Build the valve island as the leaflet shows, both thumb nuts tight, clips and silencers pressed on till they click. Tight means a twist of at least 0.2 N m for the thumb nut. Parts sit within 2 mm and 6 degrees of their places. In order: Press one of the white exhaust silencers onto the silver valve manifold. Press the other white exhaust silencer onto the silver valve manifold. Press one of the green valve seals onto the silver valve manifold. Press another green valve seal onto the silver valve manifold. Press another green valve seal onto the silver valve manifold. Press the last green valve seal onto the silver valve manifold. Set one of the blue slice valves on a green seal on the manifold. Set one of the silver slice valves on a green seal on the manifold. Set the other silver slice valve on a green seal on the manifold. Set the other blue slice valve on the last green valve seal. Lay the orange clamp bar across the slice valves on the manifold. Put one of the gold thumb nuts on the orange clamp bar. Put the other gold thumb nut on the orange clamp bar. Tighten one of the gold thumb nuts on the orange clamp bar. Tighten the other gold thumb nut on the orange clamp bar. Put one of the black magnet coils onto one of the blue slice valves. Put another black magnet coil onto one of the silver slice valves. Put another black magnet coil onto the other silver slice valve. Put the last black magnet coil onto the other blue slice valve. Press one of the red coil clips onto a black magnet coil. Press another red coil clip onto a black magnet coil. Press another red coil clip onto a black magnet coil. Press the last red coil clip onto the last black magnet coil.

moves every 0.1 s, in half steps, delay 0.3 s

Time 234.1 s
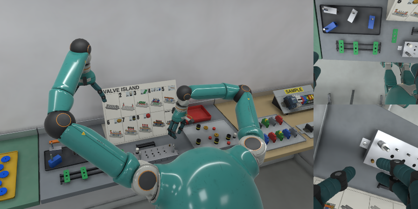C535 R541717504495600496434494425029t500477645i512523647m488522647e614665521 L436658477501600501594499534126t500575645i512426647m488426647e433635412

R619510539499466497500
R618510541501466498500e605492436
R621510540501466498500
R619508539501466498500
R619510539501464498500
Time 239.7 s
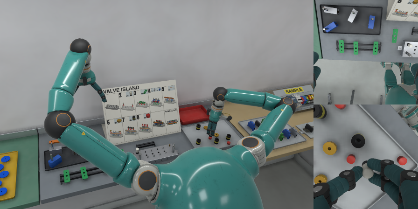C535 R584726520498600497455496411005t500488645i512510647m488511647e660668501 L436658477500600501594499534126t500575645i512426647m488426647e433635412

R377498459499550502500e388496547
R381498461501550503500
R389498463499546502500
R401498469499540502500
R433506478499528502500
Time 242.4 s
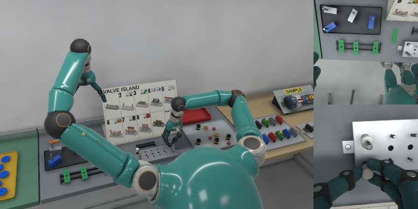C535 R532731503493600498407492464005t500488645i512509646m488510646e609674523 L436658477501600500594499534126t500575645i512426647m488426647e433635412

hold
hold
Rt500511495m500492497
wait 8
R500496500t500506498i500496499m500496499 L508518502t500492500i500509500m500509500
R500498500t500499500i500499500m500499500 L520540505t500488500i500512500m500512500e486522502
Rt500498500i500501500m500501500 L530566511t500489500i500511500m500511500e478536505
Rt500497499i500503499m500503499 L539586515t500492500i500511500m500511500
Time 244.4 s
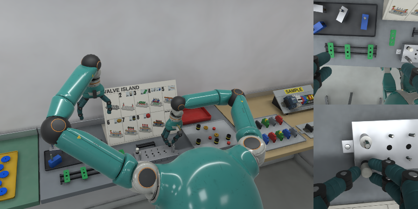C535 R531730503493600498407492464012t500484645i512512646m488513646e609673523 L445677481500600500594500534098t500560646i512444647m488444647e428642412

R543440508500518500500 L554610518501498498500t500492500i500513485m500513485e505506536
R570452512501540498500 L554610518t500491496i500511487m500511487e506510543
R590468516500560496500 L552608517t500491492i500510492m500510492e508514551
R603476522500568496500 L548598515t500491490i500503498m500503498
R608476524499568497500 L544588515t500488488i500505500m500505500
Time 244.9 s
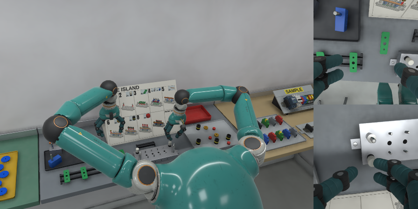C535 R536720504493600498405492470022t500480645i512519646m488519647e614667521 L460707486500600500593500536068t500549646i512464638m488464638e427646419

R608478529499568497500 L529566510t500490491i500504500m500504500
R607478537498570495500e598484446 L513544504t500492495
R602478546498568495500e586484442 L504522502t500494498
R598478555497568496500 L500506500t500502503i500504499m500504499
R594478562497568496500 Lt500498500i500501500m500501500
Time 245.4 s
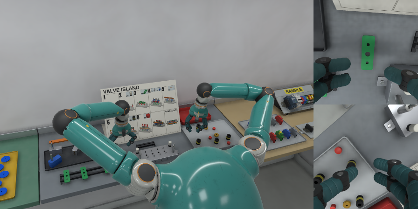C535 R564712510494600502405494530022t500480645i512519646m488519647e642662512 L472732490500600500593500536040t500531631i512474631m488474631e430650433

R589478568499566497500 Li500499500m500499500
R578480563499560497500
R564486552499550497500 Li500499500m500499500
R541500534499532497500
R520512519501514498500
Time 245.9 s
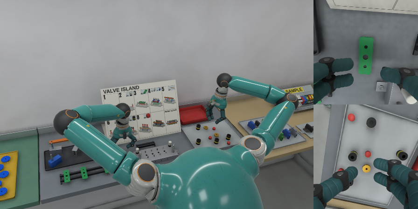C535 R590706526498600501442498581022t500480645i512519646m488519647e661660498 L472734490500600500593500536033t500527630i512477631m488477631e430651434

R505512507
R502504501
R500500500500500500500
hold
L500504500
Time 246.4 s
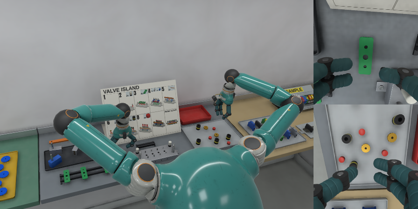C535 R600706534499600501464499593022t500480645i512519646m488519647e664661495 L472734490500600500593500536033t500526629i512476631m488476631e430651434

L500516500
L500528500498498499500
L500538500
L500540500e504508515
L501536498
L500526500502500501500
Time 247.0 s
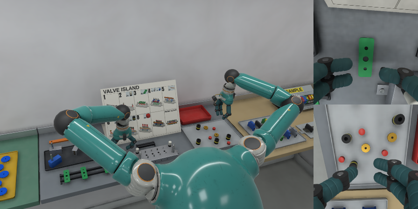C535 R600706534499600501465499593022t500480645i512519646m488519647e664661495 L472738490500600500593500537033t500526629i512476631m488476631e430652435

L500516500
L500504500
hold
hold
L500502500t500495500i500505500m500505500
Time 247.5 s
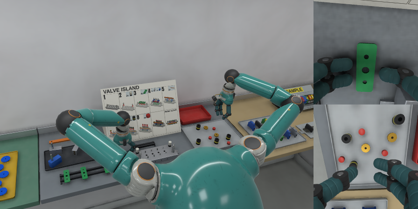C535 R600706534499600501464499593022t500480645i512519646m488519647e664661495 L472746490500600500593500537033t500525629i512476630m488476630e430655438

L500504500
hold
Lt500497500i500504500m500504500
Li500504500m500504500
Li500504501m500504501
Lt500497501i500504501m500504501
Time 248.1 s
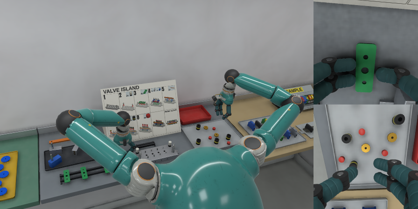C535 R600706534499600501464499593022t500480645i512519646m488519647e664661495 L472746490500600500593500537024t500521629i512480630m488480630e430655438

Lt500496501i500504501m500504501
Lt500500499i500501500m500501500
Lt500499498i500502498m500502498
L500498500t500498498
L500488500t500496499i500503499m500503499
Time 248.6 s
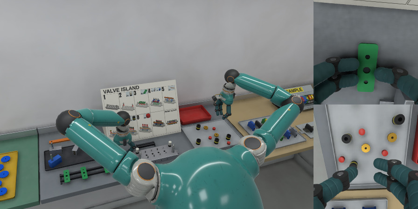C535 R600706534499600501464499593022t500480645i512519646m488519647e664661495 L472745490500600500593500537018t500519630i512484631m488484631e430655438

L500480500
L500476500
L500474500
L500474500
L500484500
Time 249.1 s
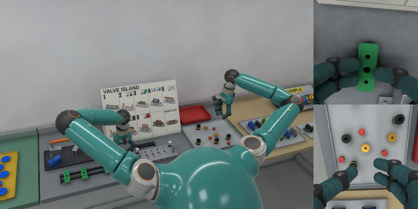C535 R600706534499600501464499593022t500480645i512519646m488519647e664661495 L472743490500600500593500537018t500519629i512484630m488484630e430654437

L500494500
hold
hold
L502480501
L511458501
L541448502
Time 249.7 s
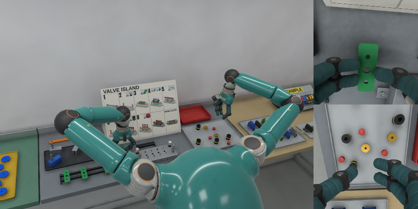C535 R600706534499600501464499593022t500480645i512519646m488519647e664661495 L472738490500600500593500537018t500519630i512484630m488484630e430652435

L574454503e535466533
L604474507e554466558
L620496506e566476575
L626508506498502499500e576484582
L626508506e584486579
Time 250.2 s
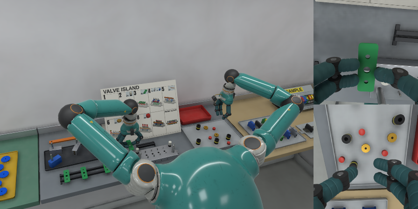C535 R600706534499600501464499593022t500480645i512519646m488519647e664661495 L484728491500600500593500537018t500519630i512484630m488484630e434647438

L618510505500502500500e584492570
L605508505e577496556
L574512503501502498500e557502539
L541516502
L515510501
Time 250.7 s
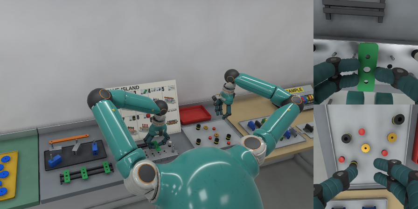C535 R600706534499600501464499593022t500480645i512519646m488519647e664661495 L517730492499600499593501536018t500519630i512484630m488484630e455642458

L503506499
hold
hold
L500506500
L500510500
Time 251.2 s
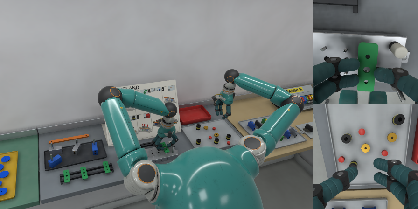C535 R600706534499600501464499593022t500480645i512519646m488519647e664661495 L525732493500600500594500535018t500519630i512484630m488484630e463643464

L500512500502500501500
L500510500
L500510500
L500510500
L500512500
L501512498
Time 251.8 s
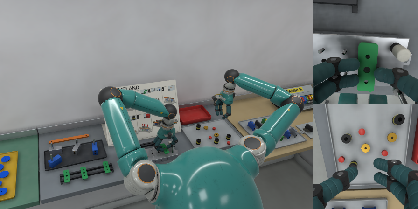C535 R600706534499600501464499593022t500480645i512519646m488519647e664661495 L525734493500600500594500535018t500519630i512484630m488484630e464644465

hold
L500502500
hold
hold
Lt500498499i500501500m500501500
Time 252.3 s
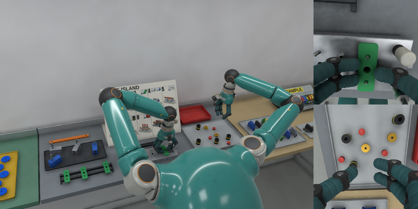C535 R600706534499600501464499593022t500480645i512519646m488519647e664661495 L525737493500600501594500535018t500519630i512484630m488484630e464645466

L500498500t500501500i500499500m500500501
Lt500502500i500498500m500498500
Lt500503500i500497500m500497500
Lt500504500i500496500m500495499
L500496500t500507501i500493500m500493500
L500482500t500507501m500494500
L500462500t500505500
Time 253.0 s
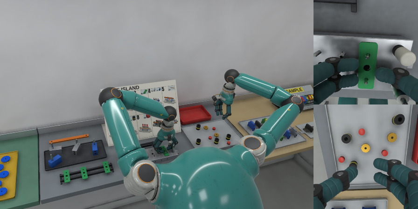C535 R600706534499600501464499593022t500480645i512519646m488519647e664661495 L525737493500600500594500535021t500521630i512483631m488483631e464645466

L500436500t500500499i500498500
L495420497t500498499e489462468
L470422488e471464455
L442438478e447478445
L414474466t500499500e426496437
